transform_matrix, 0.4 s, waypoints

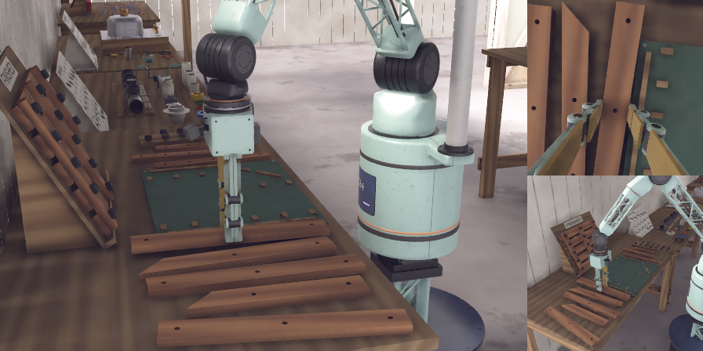R 616 480 43, 0 0 -100, -3 -100 0, 51. Base. Camera 857 1799 613, -22 -92 -33, -97 23 -1
matrix: 1.000 -0.029 0.002 0.616 -0.029 -1.000 -0.002 0.480 0.002 0.002 -1.000 0.043; gripper: 0.051
base: 0.000 0.000 0.000

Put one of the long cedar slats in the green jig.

matrix: 0.987 -0.158 0.001 0.600 -0.158 -0.987 0.003 0.454 0.001 -0.004 -1.000 0.083; gripper: 0.042
